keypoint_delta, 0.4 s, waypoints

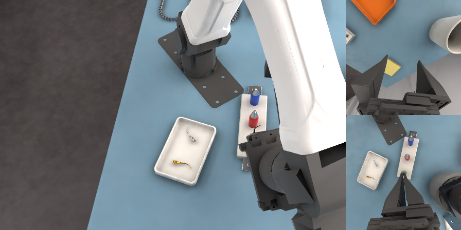R 85 565 326, -11 87 49, 97 -1 23, 4. L 27 511 -166, 4 100 0, 52 -2 -85, 75. Camera 1470, -6 83 55, 100 7 0

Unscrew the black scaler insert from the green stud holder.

R498500499483500499531500503 L500500500
